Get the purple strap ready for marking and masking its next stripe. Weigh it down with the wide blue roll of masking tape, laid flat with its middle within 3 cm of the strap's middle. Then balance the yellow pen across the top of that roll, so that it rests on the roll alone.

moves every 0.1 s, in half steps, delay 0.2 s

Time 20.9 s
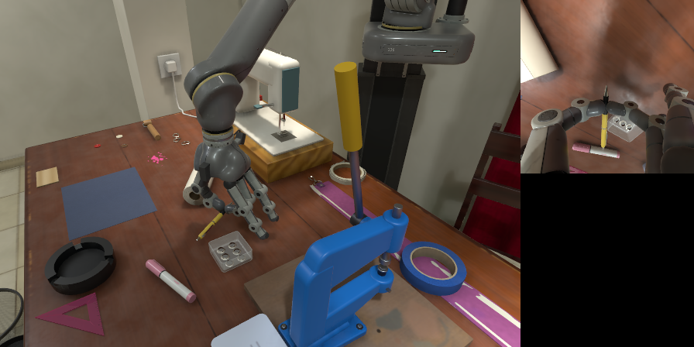C533 R480615400500600500590500456002t500484658i530601674m500509660r470605672e534495466

R598470495502492498500i500499500
R606486496502488498500
R608496496500484500500
R610498496500480500500
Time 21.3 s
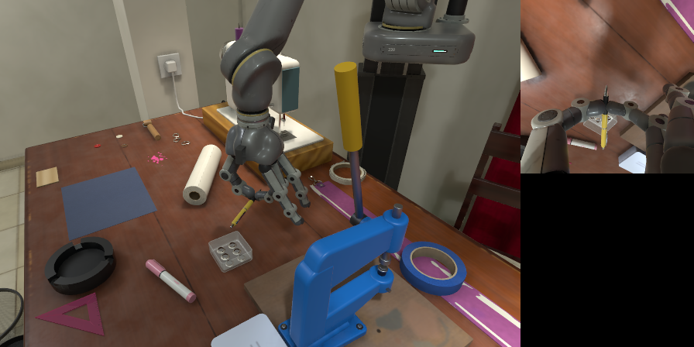C533 R501608400500600500592500461002t500484658i530600674m500509660r470605672e542479467

R610498496502480498500
R610500494502482498500
R607500488500482500500
R609500482500480498500
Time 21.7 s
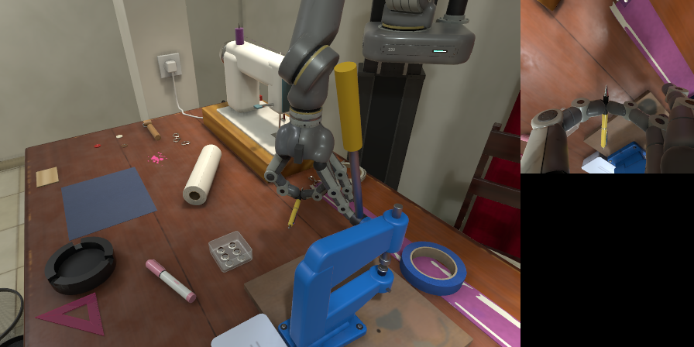C533 R525608399500600500597500475002t500484658i530600674m500509660r470605672e551470465

R606500474502480498500
R601500465502480500500
R600498455500482500500
R597500451500484498500
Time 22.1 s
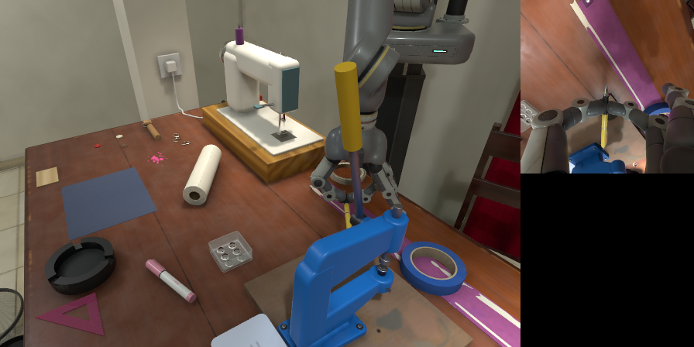C533 R548608393500600500599500490002t500484658i530600674m500509660r470605672e561467460

R589502450500488498500
R581506451500492500500
R572516458
R560526465
